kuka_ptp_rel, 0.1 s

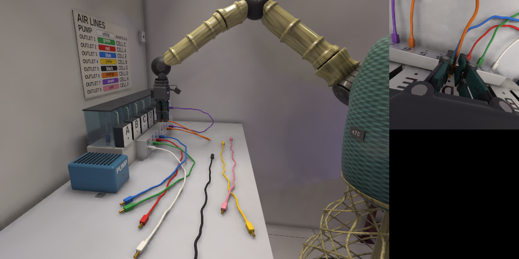R joints 136 22 9 85 -28 -54 17, 841 -372 134, 0 0 -100, 15 99 0, 13. Torso joints 529. Base. Camera 689 629 379, 0 -96 -29, -100 0 1

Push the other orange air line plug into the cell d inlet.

PTP_REL {A1 -0.52, A2 -0.18, A3 0.22, A4 -0.83, A5 0.18, A6 -0.33, A7 -0.15}
GRIP(0.1)
